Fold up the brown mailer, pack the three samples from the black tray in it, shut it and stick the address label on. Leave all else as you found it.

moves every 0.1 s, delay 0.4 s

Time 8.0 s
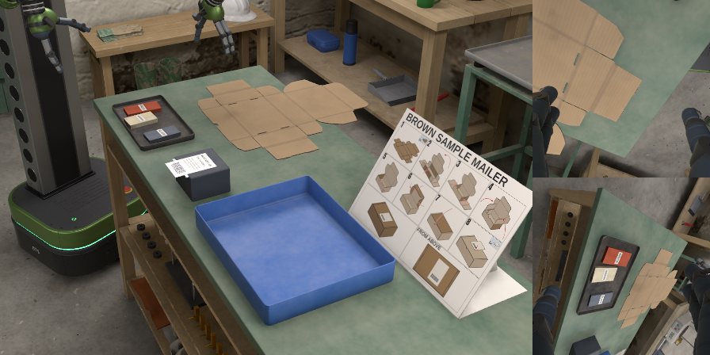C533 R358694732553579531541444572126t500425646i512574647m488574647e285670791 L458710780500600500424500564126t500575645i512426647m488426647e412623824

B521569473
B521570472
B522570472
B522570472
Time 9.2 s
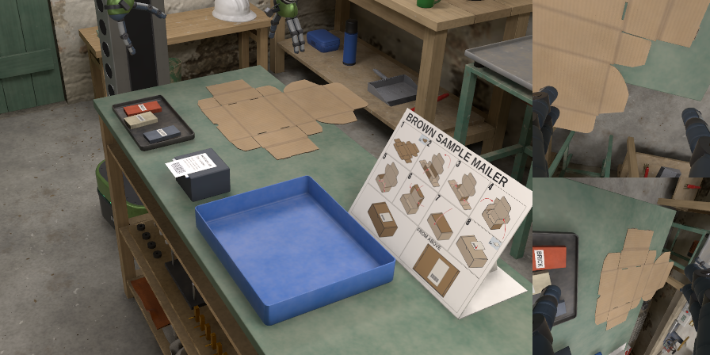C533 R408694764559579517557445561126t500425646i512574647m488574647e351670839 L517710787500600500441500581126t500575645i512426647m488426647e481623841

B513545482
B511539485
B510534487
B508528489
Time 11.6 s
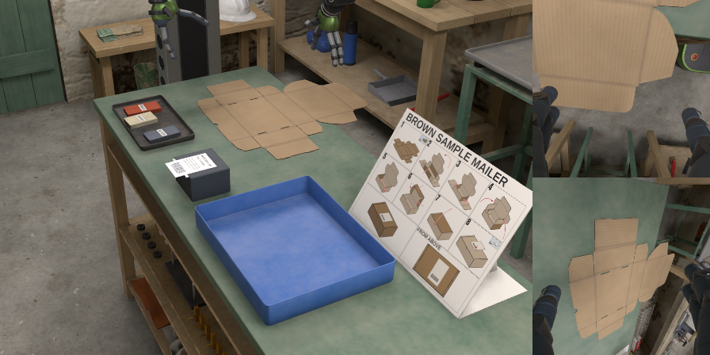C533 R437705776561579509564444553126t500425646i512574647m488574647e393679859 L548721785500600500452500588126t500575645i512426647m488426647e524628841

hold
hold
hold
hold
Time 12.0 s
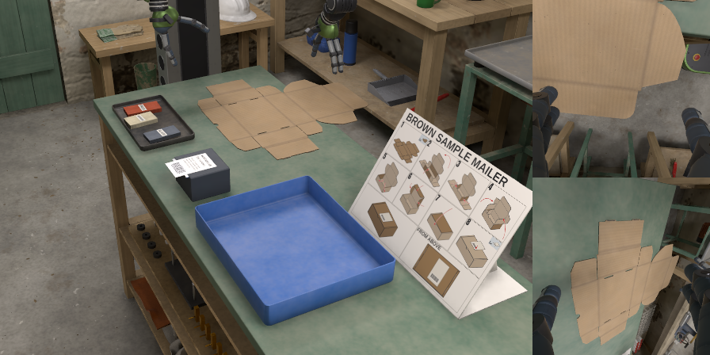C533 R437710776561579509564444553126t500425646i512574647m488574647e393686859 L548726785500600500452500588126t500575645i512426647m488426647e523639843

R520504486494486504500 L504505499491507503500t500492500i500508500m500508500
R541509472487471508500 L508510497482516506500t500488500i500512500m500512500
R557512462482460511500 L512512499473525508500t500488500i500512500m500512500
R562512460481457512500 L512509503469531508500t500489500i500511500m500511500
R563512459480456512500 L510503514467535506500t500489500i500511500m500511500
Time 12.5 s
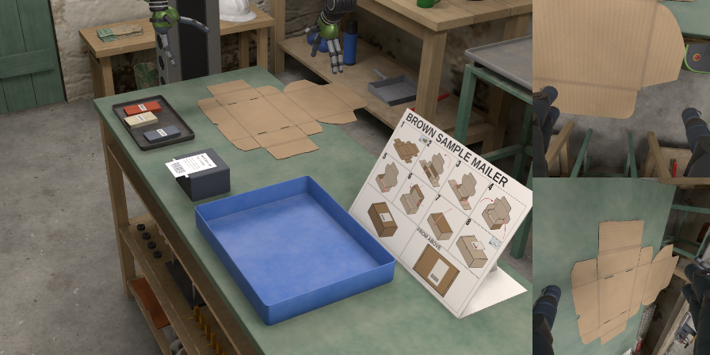C533 R437710776561579509564444553126t500425646i512574647m488574647e393686859 L548726785500600500452500588126t500575645i512426647m488426647e523639843

R564512459480456512500 L505496525467538503500t500489500i500511500m500511500
R564512459479455512500 L500488537469540499500t500489500i500511500m500511500
R564513459479455512500 L495481547471542495500t500489500i500511500m500511500
R561520461480457512500 L490475558473543491500t500489500i500511500m500511500
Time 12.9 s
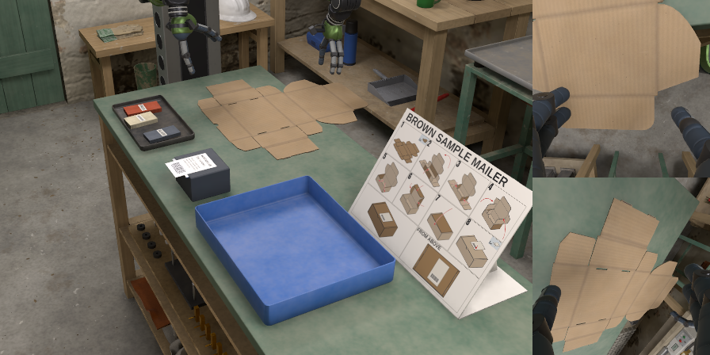C533 R452714766547587516544461581126t500425646i512574647m488574647e400684846 L551730783490597477473520594105t500562646i512439647m488439647e522655855

R557529464482460511500 L486470566476543487500t500489500i500511500m500511500
R544544472485468508500 L482466574480543484500t500498500i500502500m500502500
R531557480489477505500 L479464578483541481500t500489498i500509499m500509499
R517558488493486503500 L478466574487537481500t500499500i500501500m500501500
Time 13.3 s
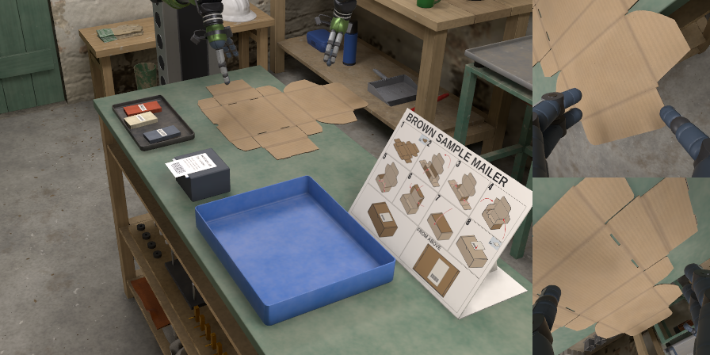C533 R473718752526595515500485599126t500425646i512574647m488574647e412679833 L552727793472583452513553584079t500549646i512452647m488452647e516673876

R510550493495492502500 L479469565491531482500t500488498i500509499m500509499
R504532497 L485478544495521487500t500500501i500501500m500501500
R501516499498498500500
L497496507499504498500
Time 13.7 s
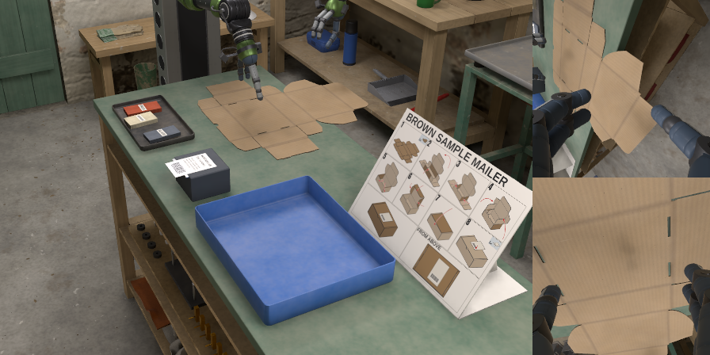C533 R490731741511599505462499592126t500425646i512574647m488574647e423671823 L547717815461576449557564551063t500540646i512460647m488460647e504684899

Lt500502500
R499500500
hold
hold
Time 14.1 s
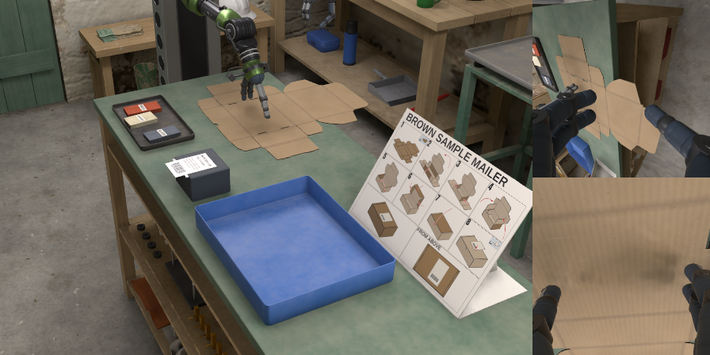C533 R492744740508600502455502589126t500425646i512574647m488574647e427667820 L541709833460579454579555527052t500535646i512465646m488465646e493686912

hold
L499499501
R498499501 L498499501
hold
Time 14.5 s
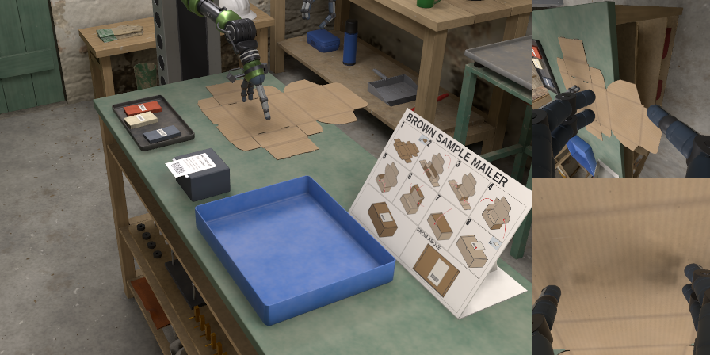C533 R493745739509600502455502589126t500425646i512574647m488574647e427667820 L541709833460579454579555526054t500537646i512465646m488465646e493686912

hold
hold
Rt500494498i500506498m500506498 L499499501
Rt500482490i500517491m500517491
Rt500474484i500519490m500519490
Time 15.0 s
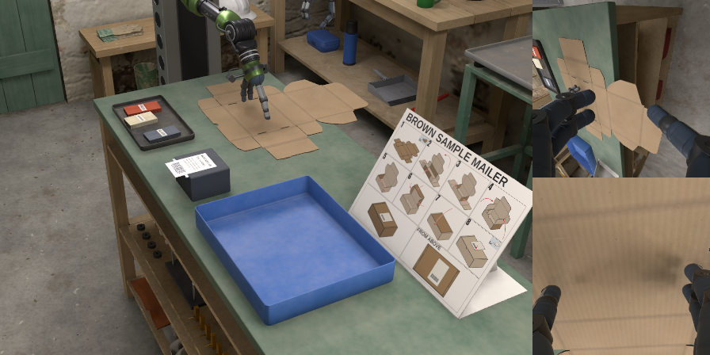C533 R492745739509600502455502589126t500425646i512574647m488574647e427668820 L541709833460579454579555527055t500537646i512465646m488465646e493686912

Rt500477483i500518489m500518489
R499498501i500517487m500517487
hold
hold
hold
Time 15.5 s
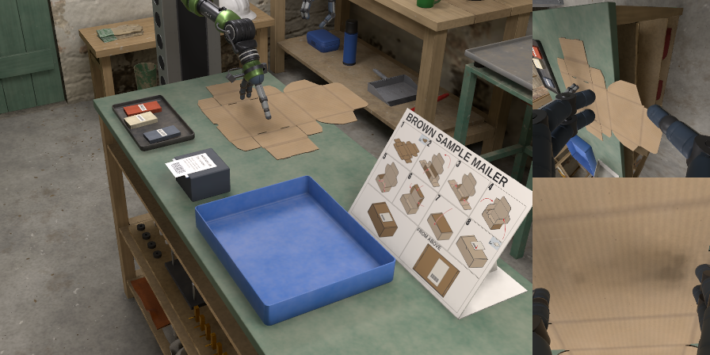C533 R492745739509600502455502589126t500410638i512586641m488586641e427668820 L541709833460579454579555527055t500537646i512465646m488465646e493686912

hold
R502508503502500496500
R505516504504500492500
R505523504504500492500
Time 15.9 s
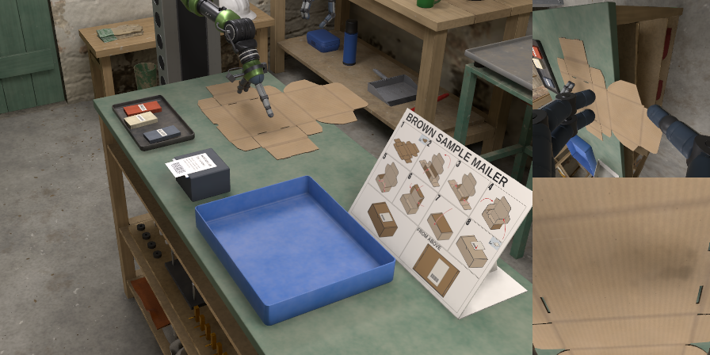C533 R492744739509600502455502589126t500396627i512602629m488602629e427668820 L541709833460579454579555527055t500537646i512465646m488465646e493686912

R503525503
R501523502
R500518502
R500510501
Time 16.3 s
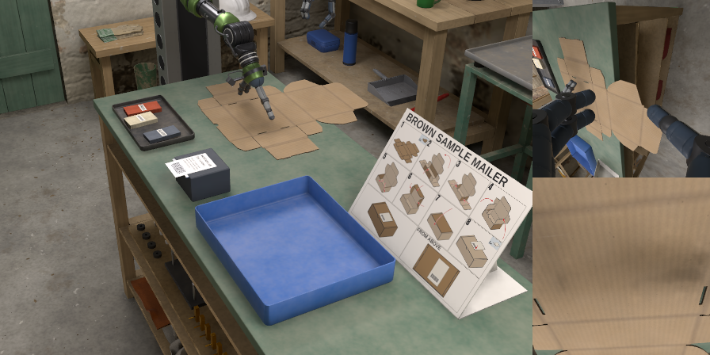C533 R493748740513599505455502589126t500396626i512603628m488603628e427667819 L541709833460579454579555527055t500537646i512465646m488465646e493686912

R498508503i500497504
R497507508499503499500t500501501i500494506m500498502
R496506514499505499500t500504504i500494506m500495505
R494506521499508499500t500507506i500492508m500494506
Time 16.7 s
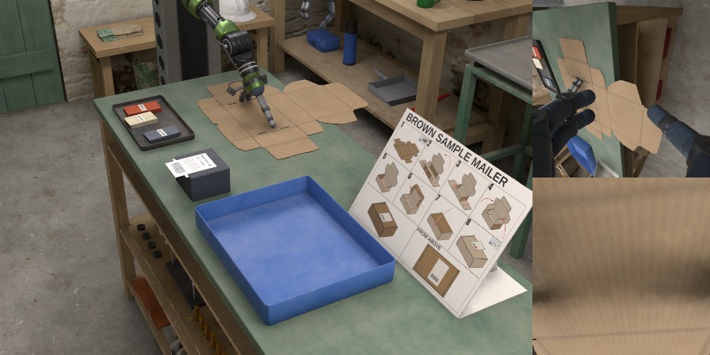C533 R494754740516599507455501589126t500396626i512606626m488604628e429664815 L541709833460579454579555526055t500537646i512465646m488465646e493686912

R493506527498511499500t500510509i500488511
R491506535498514499500t500511510i500486513
R489507541498517500500t500511510i500488511m500496504
R488508545498519500500
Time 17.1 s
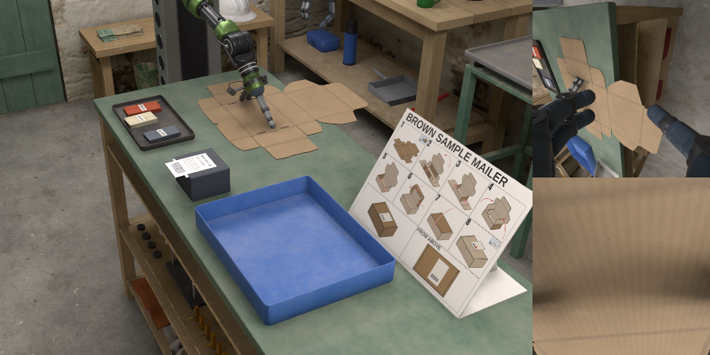C533 R494754742516598507457500590126t500395625i512607625m488603628e429663815 L541709833460579454579555527055t500537646i512465646m488465646e493686912

R487509546498520500500t500495495i500503497m500504496
R487510547499520500500t500490490i500504496m500506494
R487510547499520500500
R488507545498520500500t500494494m500506494
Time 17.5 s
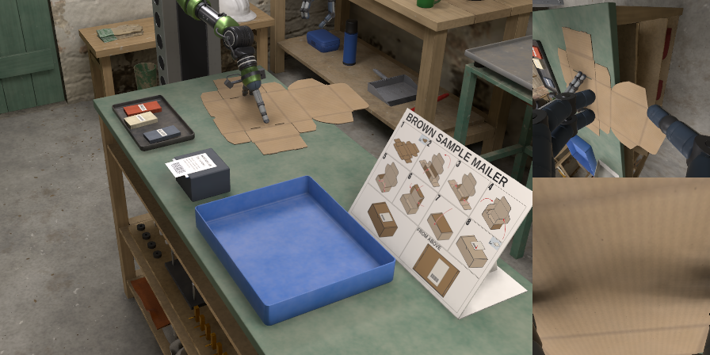C533 R492753751517598504471501596126t500401631i512603629m488600631e424672826 L540709833460579454579555526055t500537646i512465646m488465646e493686912

R489504544497520500500t500497497i500498502
R489503544497520500500t500499500
R490502544497520500500
R491502543498519500500t500506506i500491509m500497503
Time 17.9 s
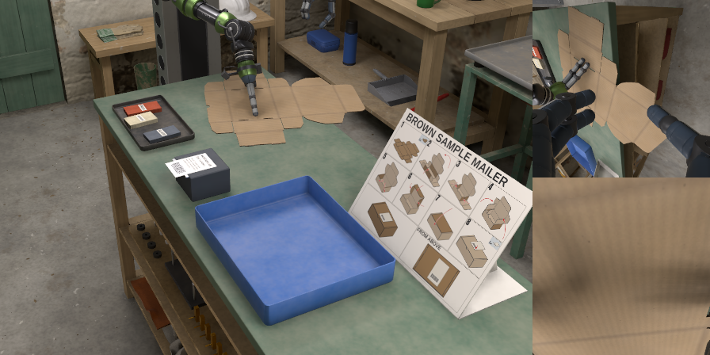C533 R489755765517599502492500600126t500392622i512609623m488605627e418679839 L541709833460579454579555527055t500537646i512465646m488465646e493686912

R491502541498519500500i500487512
R492503536498516501500t500508507i500484514m500499501
R493504529498513501500t500511510i500484514m500502498
R494505519498508501500i500483514
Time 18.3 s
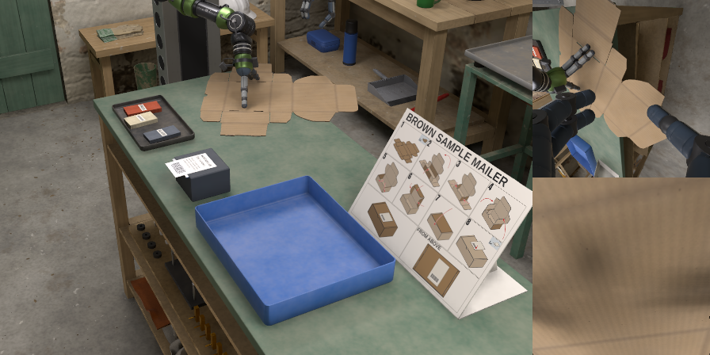C533 R486755779517598497514500599126t500391621i512610622m488608624e412683848 L541709833460579454579555526055t500537646i512465646m488465646e493686912

hold
R496507506
hold
hold
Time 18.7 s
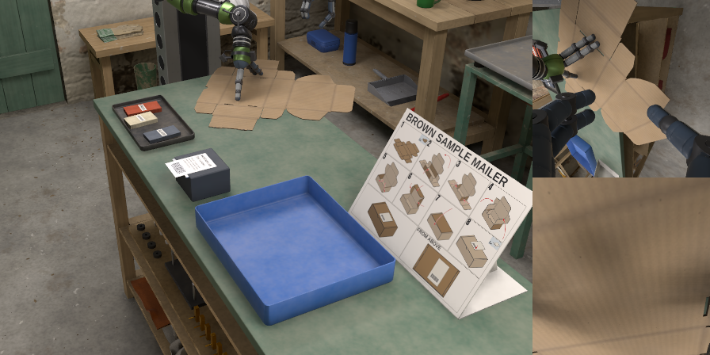C533 R484754790517598495531500595126t500397626i512605626m488606626e408684854 L540709833460579454579555526055t500537646i512465646m488465646e493686912

R497498504
R497489504
R497481503
R498478500t500496496i500505495m500496504
R501483491497498496500t500493494i500513488
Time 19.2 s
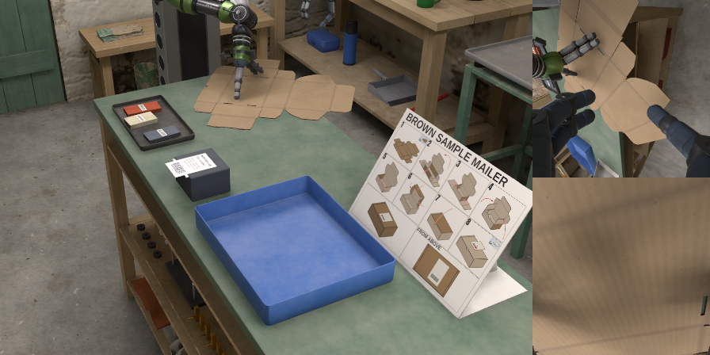C533 R484754791517598495532500595126t500398628i512604628m488608624e407685854 L541709833460579454579555526055t500537646i512465646m488465646e493686912

R504491483497495491500t500493494i500512490
R506497475496492487500i500504496
R507500472496491486500i500499501
R508502472496491486500i500498502
